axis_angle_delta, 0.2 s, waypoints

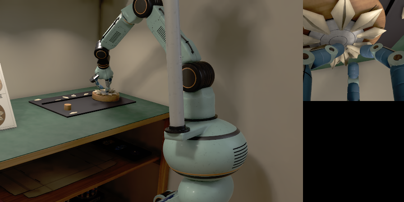R 578 -106 67, 29 -43 -86, 84 -30 44, 26, tips 0 -24 147, 17 10 146, -17 10 146. Base. Camera -804 1252 518, 60 -76 -25, -77 -63 9

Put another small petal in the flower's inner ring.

position: -0.2 0.0 1.3; gripper: 2.9; thumb: 0.0 -0.4 0.1; index: 0.0 0.0 0.0; middle: 0.0 0.0 0.0
base: 0.0 0.0 0.0
